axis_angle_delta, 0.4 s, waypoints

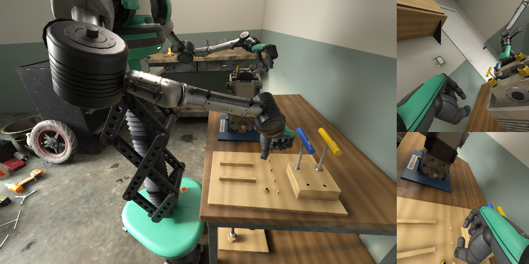R 467 -260 878, 3 3 -100, 57 82 4, 11, tips 17 29 106, 18 66 108, 6 43 74, -10 40 66, -21 39 60. L 536 156 1044, 31 -50 -81, -37 72 -59, 7, tips 15 -32 124, 15 -62 125, 6 -44 74, -10 -40 66, -22 -39 60. Base. Camera 313 -736 1242, -11 85 -51, 99 9 -6

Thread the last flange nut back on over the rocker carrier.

right position: 0.4 -5.2 -7.4; rotation: 0.00 -0.03 1.00 10.1; gripper: 1.1; index: 0.0 0.0 0.0; middle: 0.0 0.0 0.0; ring: 0.0 0.0 0.0; little: 0.0 0.0 0.0
left position: 0.0 0.0 0.0; gripper: 0.7; thumb: 0.0 0.0 0.0; index: 0.0 0.0 0.0; middle: 0.0 0.0 -0.1; ring: 0.0 0.0 0.0; little: 0.0 0.0 0.0
